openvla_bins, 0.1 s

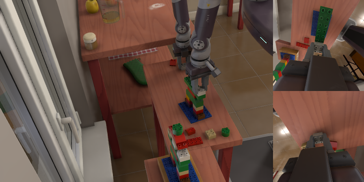R 234 -129 1598, 12 75 65, -99 15 1, 30. L 245 -10 1245, 12 75 65, 94 -30 17, 30. Base. Camera 1759, -12 -75 -65

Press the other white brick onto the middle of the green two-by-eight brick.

128 128 128 128 128 128 0 128 128 128 128 128 128 122 128 128 128
